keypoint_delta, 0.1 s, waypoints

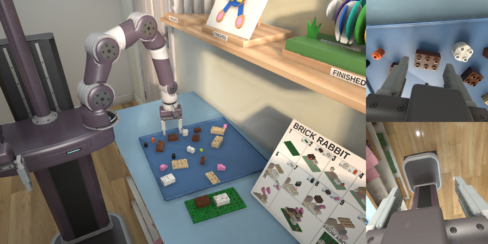R -463 482 487, 0 100 0, -90 0 -43, 94. L -82 691 1049, 0 100 0, 99 0 11, 62. Base. Camera 742, -2 52 85, 100 5 0

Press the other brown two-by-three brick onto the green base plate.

R500500500500500499500500500 L501500499501500501501500502 B500500500
